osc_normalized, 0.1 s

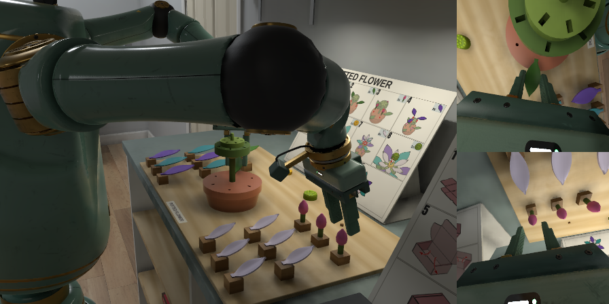R 512 -289 88, 30 0 -95, -1 100 0, 36. L 468 76 78, -13 -25 -96, -87 49 -1, 29. Base. Camera 97 -823 434, 34 88 -32, 93 -36 -1

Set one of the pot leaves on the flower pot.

[0.000, 0.000, 0.000, 0.000, 0.000, 0.000, 0.35, -0.005, 0.000, -0.002, 0.003, -0.003, 0.003, 0.25, 0.000, 0.000, 0.000]
